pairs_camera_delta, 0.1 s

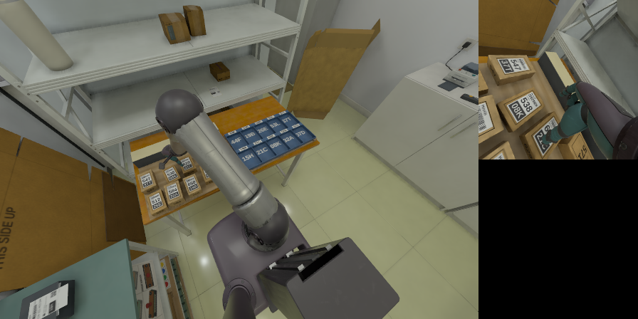R -359 4 877, -1 47 88, -86 -45 23, 63, tips 15 -6 125, 15 100 125, 6 43 74, -10 40 66, -21 39 59. Base. Camera 1618, 0 -56 -83

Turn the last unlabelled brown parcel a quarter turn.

position x=+9 y=-10 z=+11 rotation rx=-1.0 ry=+1.6 rz=+3.1 grip=-1 thumb thumb_x=+0 thumb_y=+0 thumb_z=+0 index index_x=+0 index_y=+0 index_z=+0 middle middle_x=+0 middle_y=+0 middle_z=-1 ring ring_x=+0 ring_y=+0 ring_z=+0 little little_x=+0 little_y=+0 little_z=+0 | base forward=+0 left=+0 turn_left=+0.0
